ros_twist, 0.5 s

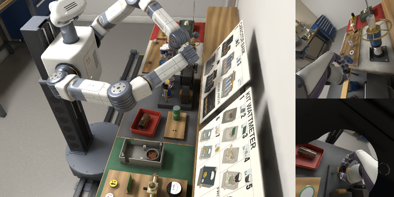R 524 -82 144, 1 0 -100, -91 41 -1, 19, tips 15 29 124, 24 63 125, 7 63 125, -10 40 66, -21 39 59. L 523 120 144, 0 0 -100, 59 -81 0, 18, tips 16 -30 125, 24 -63 126, 6 -63 125, -10 -40 66, -21 -39 59. Base. Camera 673 -1025 986, -18 70 -69, 98 19 -7

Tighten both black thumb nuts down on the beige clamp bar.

right_twist: {linear: {x: 0.000, y: -0.001, z: -0.002}, angular: {x: 0.00, y: -0.01, z: -2.10}}
right_gripper: {position: 0.002}
right_thumb: {thumb_x: 0.002, thumb_y: 0.009, thumb_z: -0.004}
right_index: {index_x: -0.001, index_y: -0.005, index_z: -0.002}
right_middle: {middle_x: 0.000, middle_y: -0.004, middle_z: -0.002}
right_ring: {ring_x: 0.000, ring_y: 0.000, ring_z: -0.007}
right_little: {little_x: 0.002, little_y: 0.002, little_z: -0.005}
left_twist: {linear: {x: -0.001, y: 0.000, z: -0.002}, angular: {x: 0.00, y: 0.01, z: -2.02}}
left_gripper: {position: 0.001}
left_thumb: {thumb_x: 0.001, thumb_y: -0.015, thumb_z: -0.004}
left_index: {index_x: 0.000, index_y: 0.006, index_z: -0.002}
left_middle: {middle_x: 0.000, middle_y: 0.008, middle_z: -0.001}
left_ring: {ring_x: 0.000, ring_y: 0.000, ring_z: -0.007}
left_little: {little_x: 0.001, little_y: 0.002, little_z: -0.008}
cmd_vel: {linear: {x: 0.000, y: 0.000}, angular: {z: 0.000}}
